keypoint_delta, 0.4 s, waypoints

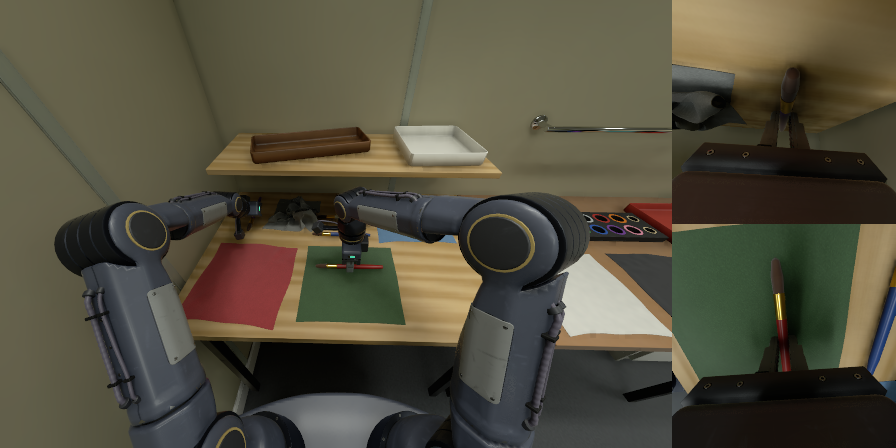R 40 532 405, 1 100 0, 3 0 100, 14. L -309 533 653, -2 71 71, -100 0 -2, 14. Base. Head 0 42. Camera 550, 0 67 74, 100 0 0

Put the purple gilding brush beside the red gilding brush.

R500503500500499505499499496 L500501500504499500495499500 E500500
